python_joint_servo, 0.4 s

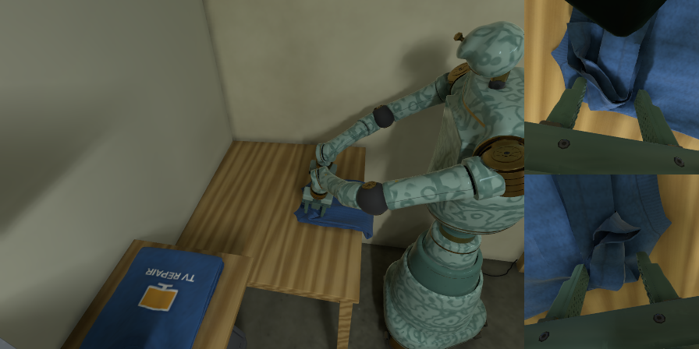R joints 57 14 -71 65 72 -103 -8, 542 -139 43, 15 -20 -97, 99 0 15, 55. L joints 75 10 -104 62 93 -66 -13, 543 44 45, 16 -10 -98, -99 0 -16, 55. Torso joints 399. Base. Camera 400 951 1042, 27 -72 -64, -96 -25 -12
right.servo_j([1.002, 0.238, -1.235, 1.126, 1.248, -1.794, -0.140])
right.gripper.move(0.055)
left.servo_j([1.315, 0.170, -1.820, 1.079, 1.624, -1.152, -0.231])
left.gripper.move(0.055)
torso.move(0.399)
base.move(0.000, 0.000, 0.000)

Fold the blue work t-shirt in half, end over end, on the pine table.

right.servo_j([1.020, 0.216, -1.243, 1.062, 1.153, -1.687, -0.186])
left.servo_j([1.310, 0.145, -1.814, 1.013, 1.545, -1.093, -0.258])
